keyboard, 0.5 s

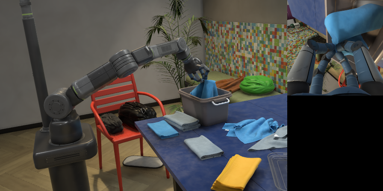R 282 424 1709, 54 80 26, -82 43 38, 6, tips 0 -11 142, 11 2 141, -2 11 142, -6 -3 139. Camera 1400, -3 27 96, 100 10 0

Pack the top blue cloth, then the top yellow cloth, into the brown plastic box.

> d9 f89 w12 i1 q1 j2 x6
